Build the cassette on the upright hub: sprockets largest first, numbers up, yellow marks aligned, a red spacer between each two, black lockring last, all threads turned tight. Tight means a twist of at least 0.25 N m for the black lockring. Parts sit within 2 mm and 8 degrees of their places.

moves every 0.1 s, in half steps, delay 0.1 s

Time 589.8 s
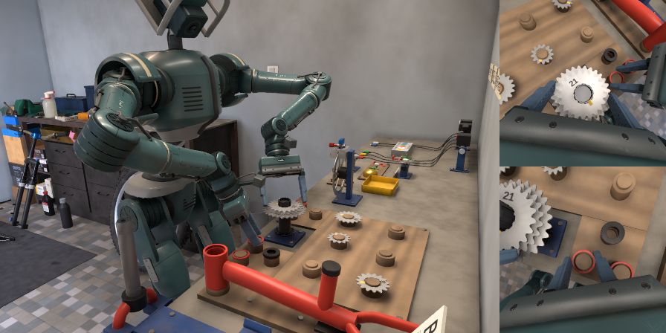C517 R501612453545589498496500400042e437533398 L519595474508583444401500486097e557525561

R520426520e524456499 L572468517502480503496
R533424533500496500500 L593484524502476503500
R546430543500496500500 L598500525504474502500
R555444551500494500500 L601514525503474500500
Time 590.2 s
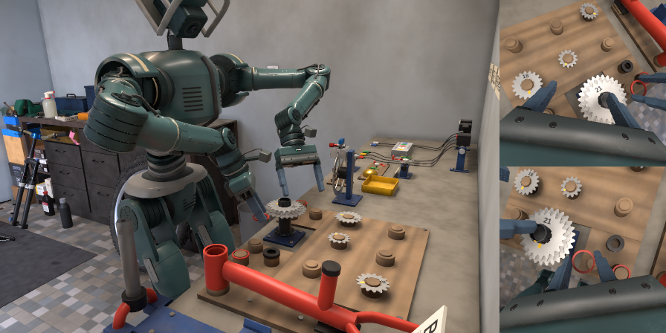C517 R506596458545589499498500400042e442525398 L535590478515584448404500471093e558519569

R560458554500494500500 L598522525503474500497
R558476554500494500500e578484538 L595530527504474502500e497504522
R549492546500496500500 L590534524504476502500e499508511
R532504531 L579538520503480500500e499514508
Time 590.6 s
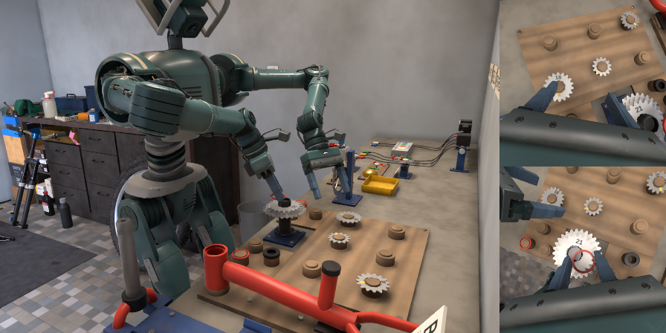C517 R518588470545589500502500400042e458521404 L555594482524586454411499454090e557519576

R518510516 L561540516503484500500e500514503
R508508507 L539530510502490499500
R501506502500498500500 L518522506
R500502500 L507512502500498500500
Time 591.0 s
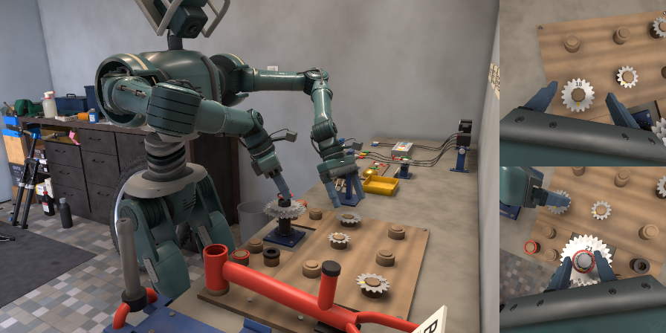C517 R522590473545589501502500400042e464522408 L567602485528586458416500445090e557522576

hold
L499502498
hold
hold
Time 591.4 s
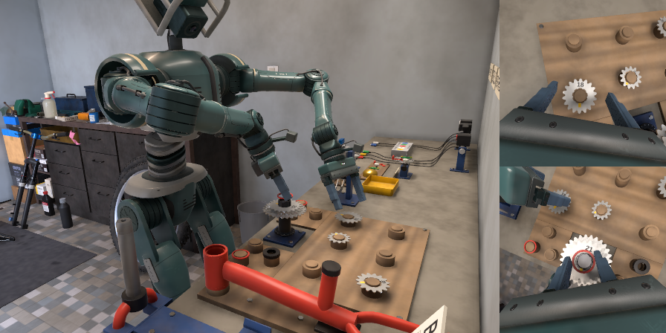C517 R522590473545589501503500400042e464522408 L567603485528586458417500445090e557523576

hold
R498504501 L498512501
R497506500 L497526502
R497508500 L497538502500502500500
R500510500 L500540503
